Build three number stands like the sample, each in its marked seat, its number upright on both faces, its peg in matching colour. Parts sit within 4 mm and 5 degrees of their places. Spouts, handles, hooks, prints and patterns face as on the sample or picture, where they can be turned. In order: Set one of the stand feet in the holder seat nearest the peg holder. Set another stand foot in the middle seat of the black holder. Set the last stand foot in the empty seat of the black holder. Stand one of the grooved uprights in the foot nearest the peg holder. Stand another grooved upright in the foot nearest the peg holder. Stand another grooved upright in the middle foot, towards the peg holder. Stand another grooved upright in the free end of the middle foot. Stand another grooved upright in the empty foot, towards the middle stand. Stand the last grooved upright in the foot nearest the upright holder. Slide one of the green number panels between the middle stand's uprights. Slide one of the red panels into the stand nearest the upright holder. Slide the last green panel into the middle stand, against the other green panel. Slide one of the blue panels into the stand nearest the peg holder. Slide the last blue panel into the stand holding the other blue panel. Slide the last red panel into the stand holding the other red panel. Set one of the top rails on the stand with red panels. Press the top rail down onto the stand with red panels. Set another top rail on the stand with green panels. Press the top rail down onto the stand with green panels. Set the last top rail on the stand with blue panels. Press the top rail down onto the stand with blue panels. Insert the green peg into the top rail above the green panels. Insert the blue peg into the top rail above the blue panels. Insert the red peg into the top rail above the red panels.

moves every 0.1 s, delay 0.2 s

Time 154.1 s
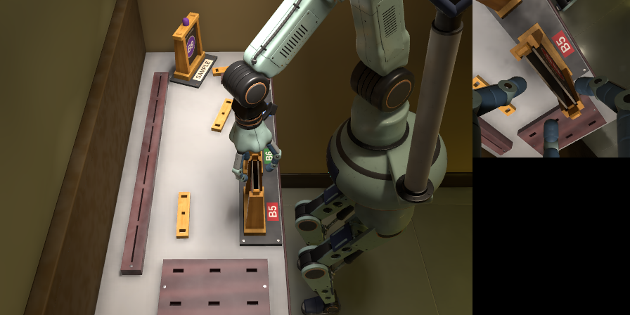C549 R505722439508600498537495407058t500462647i532519647m468518646e561610480

R462507499503545501500
R461514499503547501500
R460526500503547502500
R461537500502547502500
R461546500502547502500
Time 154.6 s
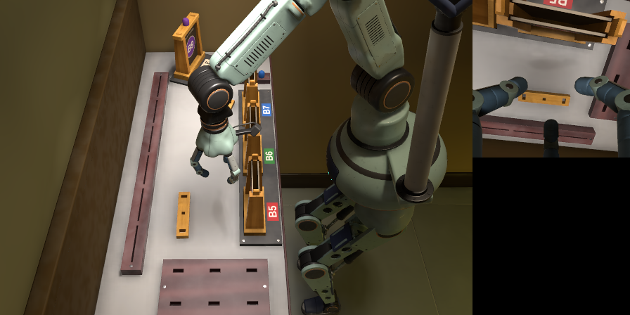C549 R485727438505600499458501409058t500463647i532519647m468518646e548616475

R462550500502546503500
R463552500501544503500
R467550499501539502500
R475543500501530502500
R484534500500520502500
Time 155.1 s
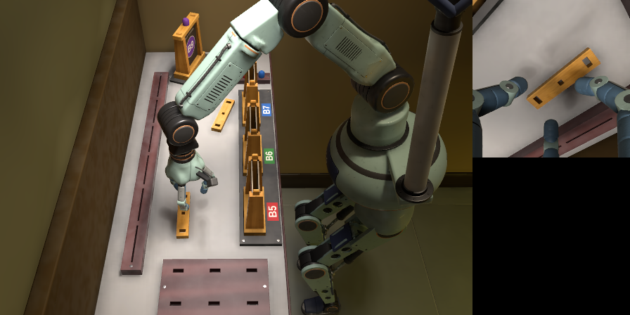C549 R465752438502600500404502471058t500463647i532519647m468518646e527632468

R493520499499509502500
R498510500500503501500
R500503500
hold
hold
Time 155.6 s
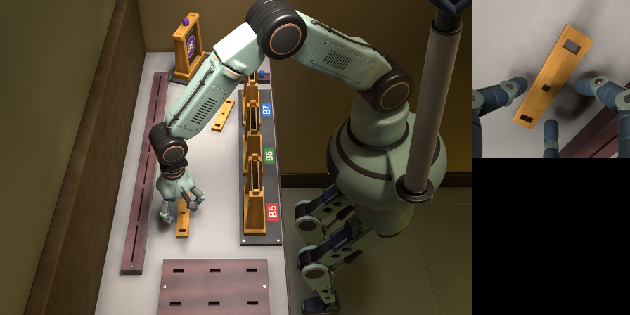C549 R459765438500600500400500496058t500463647i532519647m468518646e517643465

R500505500
R500511500
R500513500
R500512500
R500508500500500501500
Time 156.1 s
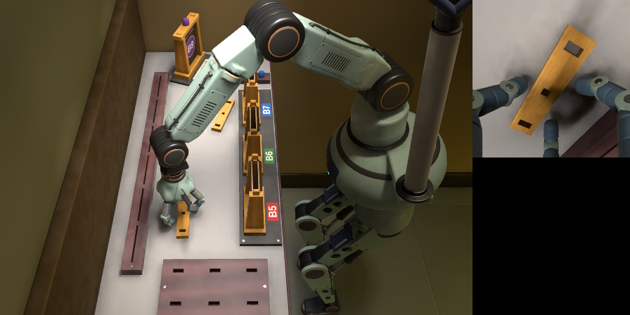C549 R459768438500600500400500496058t500463647i532519647m468518646e516645464

hold
hold
hold
Rt500512500i491494500m510494500
R500501500t500505499i494496499m506497499
Rt500511497i486492496m514492496
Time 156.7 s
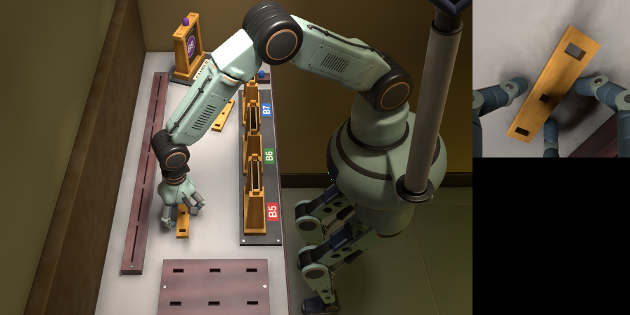C549 R458770438499600500400499496057t500463647i531518647m468518646e516646464

Rt500515494i481489492m518490492
R500498500i485491494m515491494
R500492500t500516495i492491496m508491497
R500481500t500517494i498491498m501491499
R501468500t500516495i500490499m499490499
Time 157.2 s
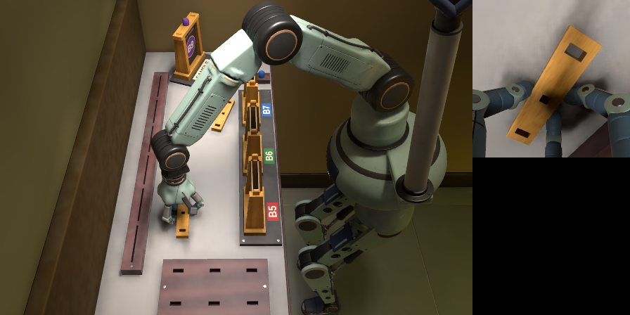C549 R458770438499600500400499496030t500470646i514513643m486513642e516646464

R506457500t500515495i500489498m500489498
R514451501500500499500i494492496m506492496
R526448501500501498500
R539447501
R548448502500501498500
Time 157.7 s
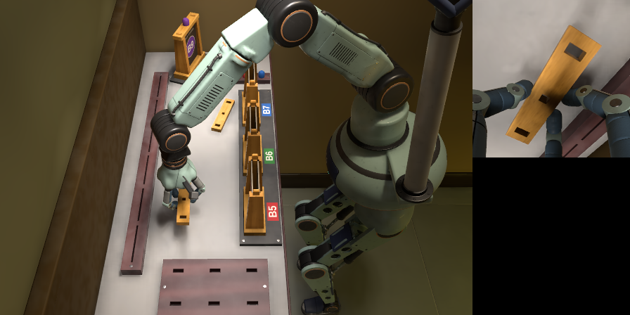C549 R461752438499600500400499496029t500470646i514512643m486512643e524635467

R554451502500501497500
R556459502500501497500
R556469502501501497500
R550482502501501497500
R540494501500501497500
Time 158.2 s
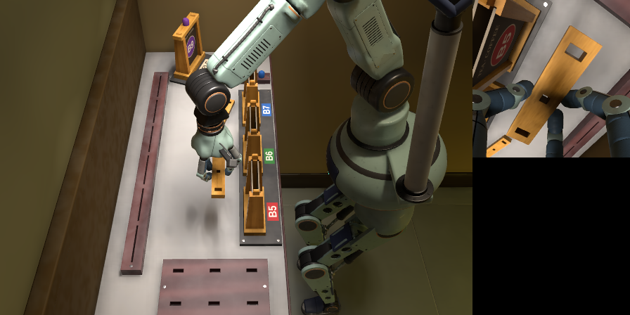C549 R486726439502600499400502498028t500470646i513513643m487513643e549616475

R528502501
R515507500
R506507500
R501505500
R500503500500500499500
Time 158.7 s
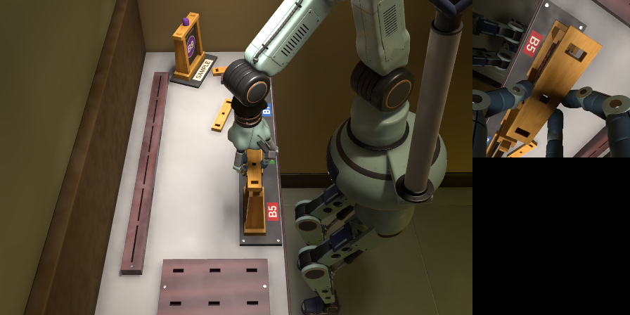C549 R505722440505600500400505499028t500470646i513513642m487513643e562610481

hold
hold
hold
R500501500
R501502500500501499500
R501504500
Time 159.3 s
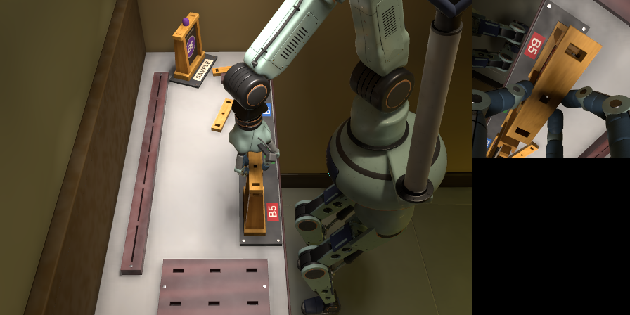C549 R506724440506600500400506499028t500470646i513513642m487513643e561611480

R500505500
R500507500
R500507500
R500505500
hold
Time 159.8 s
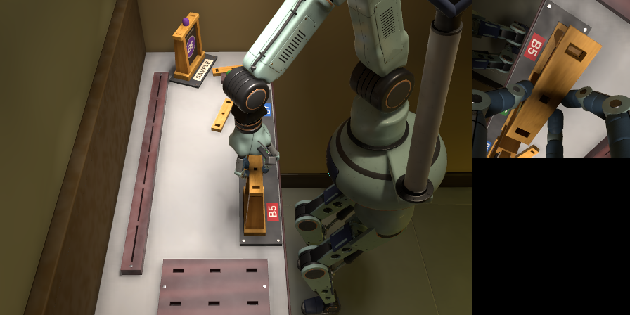C549 R506727440507600500400507500028t500470646i512513642m487513642e559611479

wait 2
R500500500t500508498i498496499m502496499
R500501500t500499500i500499500m501500500
R500502500500500501500t500498500i502501500m498501500
R500504500500500502500t500496499i504502500m496502500
R500509500500500503500t500491500i514506502m485506502
R499516500500500504500t500488500i519507503m481507503
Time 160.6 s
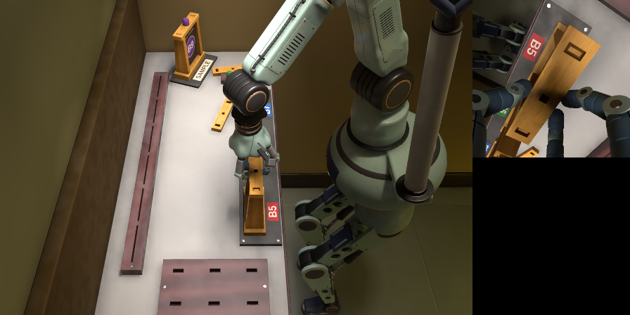C549 R506728440506600500400506500030t500468647i513514643m487514643e559611479

R499524500500499503500t500494500i516505503m484505503
R500528500500500502500t500499500i510502502m490502502
R500530500i505501501
R500530500500500501500
R500526500m498500500
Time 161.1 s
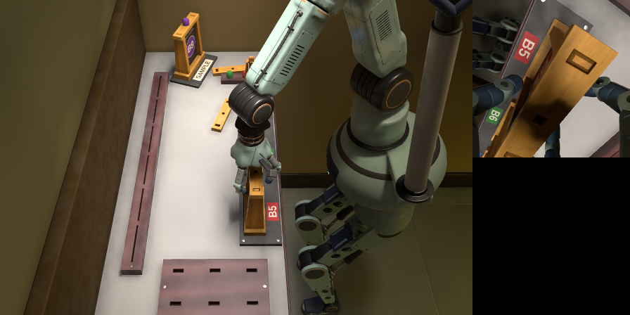C549 R506738440501600500400501499063t500458647i532520646m467520646e555613476

R500522500i501500500
R500517500
R500512500
R500510501
R500513501
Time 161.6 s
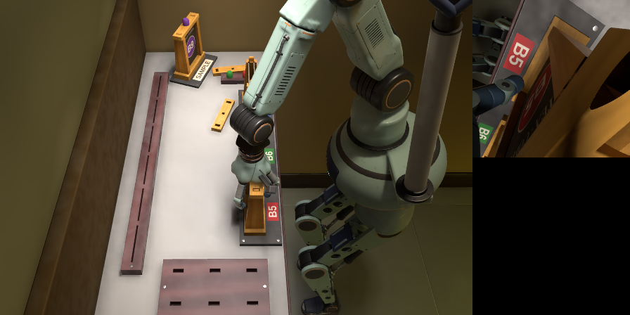C549 R506751440500600500400500499066t500459647i535520646m465520646e546618471

R500517500
R500520500
R500521501
R500520501
R500516501
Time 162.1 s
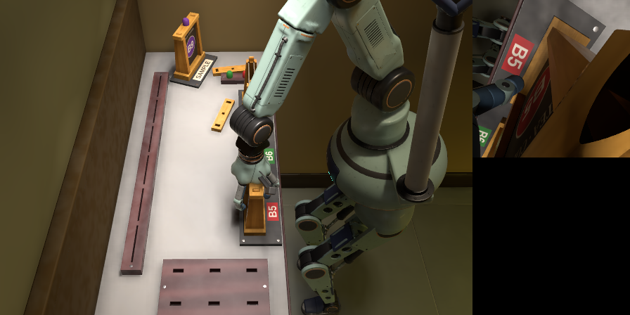C549 R505752439500600500400500499066t500459647i535520646m464520646e545618470

R500510501
R500505501
R500501501
R500500500
hold
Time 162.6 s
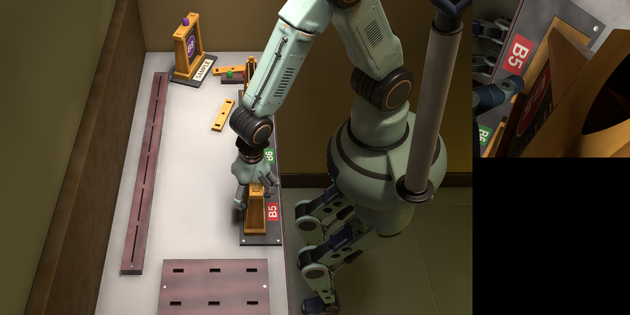C549 R506752440501600500400501500066t500459647i535520646m464520646e546618471

hold
R500496500
R500489500
R500475500
R500463500
R500455500
